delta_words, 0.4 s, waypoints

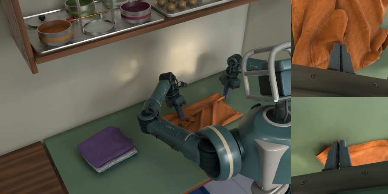R 393 1047 1409, -12 99 -7, 50 0 -87, 4. L 135 1022 1215, 33 92 -21, 46 -35 -82, 2. Base. Camera 1075, -2 59 80, 100 4 0

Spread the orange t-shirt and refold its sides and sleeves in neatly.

R right 0 open 3 L down 21 near 1 tipnear 2 tipright 1 close 2
